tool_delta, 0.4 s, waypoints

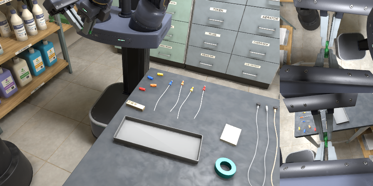R -207 346 763, 57 76 -32, -49 0 -87, 8. L -177 348 746, -42 88 23, 48 -1 88, 11. Camera 1399, 0 65 76, 100 0 0

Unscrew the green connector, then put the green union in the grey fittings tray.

R498496502441500428492 L500500501501500500489
